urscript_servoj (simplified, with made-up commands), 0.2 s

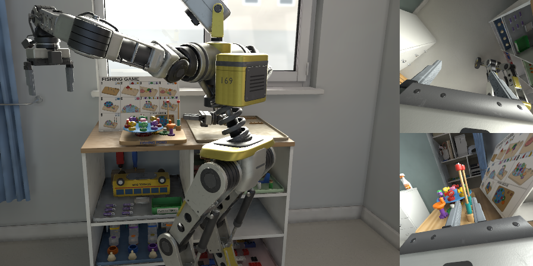R joints 59 72 -118 93 54 60 -171, 423 -275 848, 68 73 6, 73 -68 1, 24. L joints 30 105 -15 108 107 -101 13, 309 465 1060, 0 0 -100, 0 -100 0, 110. Torso joints 385. Base. Camera -706 1015 1197, 61 -76 -24, -78 -63 1
right: servoj([1.0376, 1.2574, -2.0531, 1.6169, 0.9463, 1.0434, -2.9892])
right: rq_move(198)
left: servoj([0.5286, 1.8300, -0.2685, 1.8763, 1.8710, -1.7580, 0.2321])
left: rq_move(0)
set_torso([0.385])
set_base([0.000, 0.000, 0.0000])

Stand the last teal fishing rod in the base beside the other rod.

right: servoj([1.0394, 1.3273, -2.0603, 1.6431, 0.8982, 1.0694, -2.9577])
left: servoj([0.5294, 1.8305, -0.2696, 1.8766, 1.8712, -1.7575, 0.2318])
set_base([0.000, 0.000, 0.0002])
